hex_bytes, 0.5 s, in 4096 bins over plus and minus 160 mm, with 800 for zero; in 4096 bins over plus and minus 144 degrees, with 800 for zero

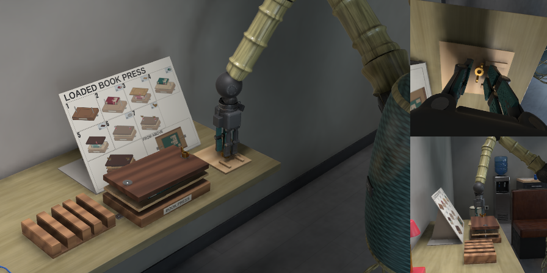R 100 1095 1900, 1 100 -1, 57 -1 -82, 34. Camera 1139, 1 49 87, 100 -3 0

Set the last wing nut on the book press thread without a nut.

8087FD85A8008007FDB2B
